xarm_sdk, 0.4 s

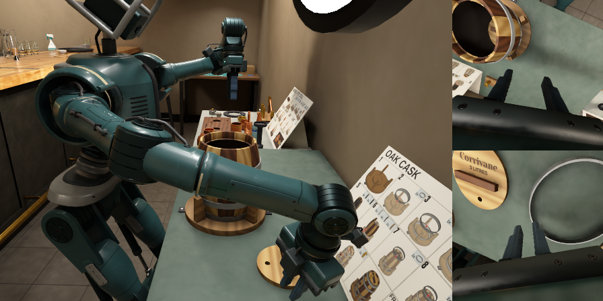R 539 -402 87, -17 23 -96, 58 -77 -28, 18. L 360 148 327, 4 -17 -99, -26 95 -17, 52. Base. Camera 458 -870 531, -10 93 -36, 99 12 4
right.set_servo_cartesian([538.6, -401.8, 87.2, -163.5, 0.0, 36.9])
right.set_gripper_position(142)
left.set_servo_cartesian([360.0, 148.4, 327.3, -170.1, -0.3, -164.8])
left.set_gripper_position(404)
base.move(0.0, 0.0, 0.0)

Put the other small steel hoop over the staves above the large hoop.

right.set_servo_cartesian([534.1, -395.0, 33.4, -163.5, -0.1, 36.9])
left.set_servo_cartesian([360.2, 148.3, 327.3, -170.1, -0.3, -164.8])
base.move(0.1, 0.0, 0.0)
